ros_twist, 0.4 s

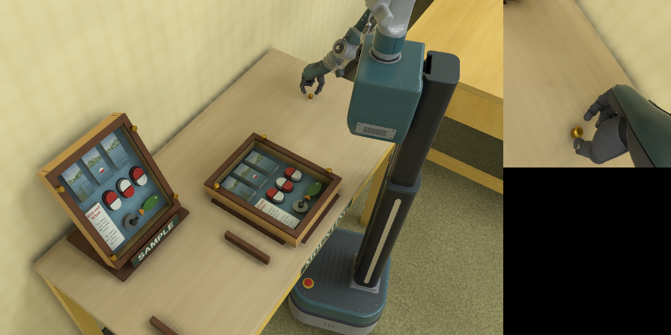R 272 -390 33, 1 0 -100, 98 19 1, 17, tips 15 25 124, 15 70 125, 7 43 74, -10 40 66, -22 39 60. Base. Camera 100 1062 1326, 17 -61 -77, -96 -27 0

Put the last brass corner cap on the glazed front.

twist: {linear: {x: -0.002, y: 0.001, z: -0.033}, angular: {x: 0.00, y: 0.00, z: 0.00}}
gripper: {position: 0.008}
thumb: {thumb_x: 0.000, thumb_y: 0.012, thumb_z: 0.000}
index: {index_x: 0.000, index_y: -0.011, index_z: 0.000}
middle: {middle_x: 0.000, middle_y: 0.000, middle_z: 0.000}
ring: {ring_x: 0.000, ring_y: 0.000, ring_z: 0.000}
little: {little_x: 0.000, little_y: 0.000, little_z: 0.000}
cmd_vel: {linear: {x: 0.000, y: 0.000}, angular: {z: 0.000}}
